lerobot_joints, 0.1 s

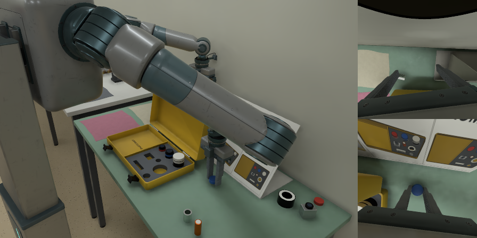R joints 43 53 -82 111 -128 73 -108, 447 -295 23, 0 0 -100, -19 -98 0, 38. L joints 78 8 -95 58 83 -78 52, 722 28 176, 0 0 -100, 0 -100 0, 128. Torso joints 911. Base. Camera -258 -808 743, 62 63 -47, 71 -70 1
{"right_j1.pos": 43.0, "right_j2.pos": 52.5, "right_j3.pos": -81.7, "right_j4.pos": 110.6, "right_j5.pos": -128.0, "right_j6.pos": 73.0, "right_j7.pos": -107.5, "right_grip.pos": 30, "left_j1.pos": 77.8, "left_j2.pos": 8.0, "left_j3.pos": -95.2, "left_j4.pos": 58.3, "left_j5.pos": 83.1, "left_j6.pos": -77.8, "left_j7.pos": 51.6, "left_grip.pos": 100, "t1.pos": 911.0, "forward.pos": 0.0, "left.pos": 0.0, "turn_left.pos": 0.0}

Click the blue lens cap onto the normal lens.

{"right_j1.pos": 45.2, "right_j2.pos": 53.6, "right_j3.pos": -80.9, "right_j4.pos": 116.2, "right_j5.pos": -126.0, "right_j6.pos": 77.9, "right_j7.pos": -104.8, "right_grip.pos": 22, "left_j1.pos": 77.8, "left_j2.pos": 8.0, "left_j3.pos": -95.3, "left_j4.pos": 58.3, "left_j5.pos": 83.1, "left_j6.pos": -77.8, "left_j7.pos": 51.7, "left_grip.pos": 100, "t1.pos": 911.1, "forward.pos": 0.0, "left.pos": 0.0, "turn_left.pos": 0.0}
